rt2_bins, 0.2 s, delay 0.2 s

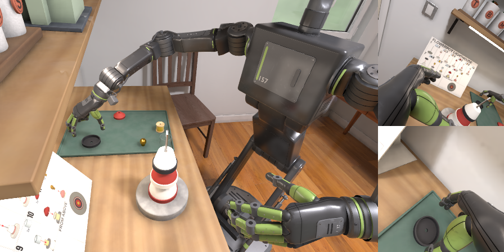R 578 -421 78, 0 -2 -100, 97 -22 0, 86, tips 15 -4 125, 24 97 125, 7 98 126, -10 41 66, -21 40 59. L 475 199 307, -1 -93 -38, -100 1 0, 96, tips 15 12 123, 21 -106 124, 4 -106 125, -13 -107 122, -28 -104 102. Base. Camera 756 286 625, -57 -57 -59, -76 64 12

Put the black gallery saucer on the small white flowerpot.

0 127 126 109 128 128 128 24 128 128 128 128 128 128 128 128 128 128 128 128 128 128 128 128 128 128 128 128 128 0 128 128 128 128 128 128 128 128 128 128 128 128 128 128 128 128 128 128
